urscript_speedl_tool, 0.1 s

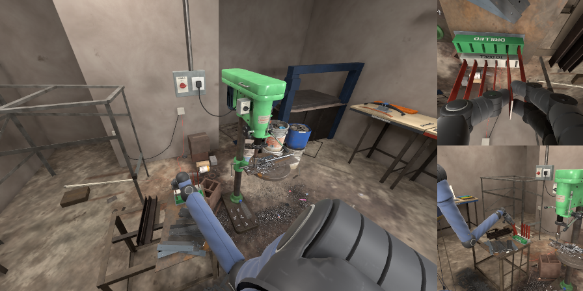R -266 837 818, -26 77 58, -93 -6 -35, 0, tips 0 -10 175, 15 9 177, -15 9 178. Base. Head -45 32. Camera 1084, 0 53 85, 100 0 0

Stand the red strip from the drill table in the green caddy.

speedl(in_tool([0.012, -0.005, 0.026, 0.00, 0.00, 0.00]), a=5)
rq_move(255)
set_thumb([0.000, 0.000, 0.000])
set_index([0.000, 0.000, 0.000])
set_middle([0.000, 0.000, 0.000])
set_base([0.000, 0.000, 0.00])
set_head([0.00, 0.00])
